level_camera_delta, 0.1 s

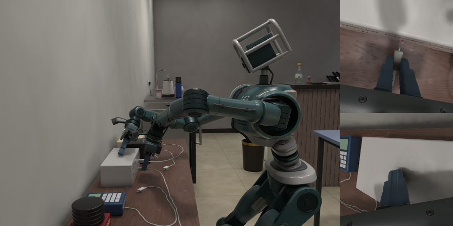R -223 359 1258, -30 73 -61, -38 50 78, 0. L -120 418 1230, -34 94 0, 1 0 100, 11. Base. Camera 1269, 0 15 99, 100 2 0

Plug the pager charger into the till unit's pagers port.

R499518500502500498500 L492502500500500500489 B500500500
